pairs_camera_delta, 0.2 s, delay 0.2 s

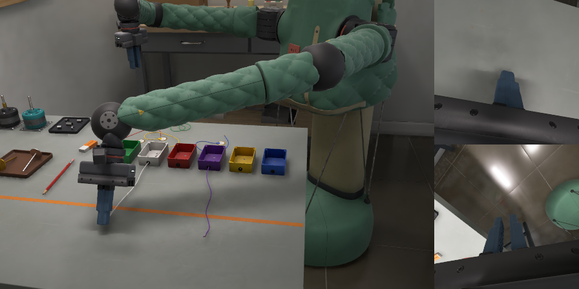R -296 -289 1512, 4 89 45, 66 -36 66, 12. L -243 159 896, -7 100 -6, -98 -6 20, 0. Camera 569, -4 -89 -46

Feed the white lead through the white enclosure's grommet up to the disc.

R: position x=+0 y=+0 z=+0 rotation rx=+0.1 ry=+0.0 rz=+0.1 | L: position x=-4 y=+10 z=-17 rotation rx=-0.2 ry=-0.1 rz=+0.2
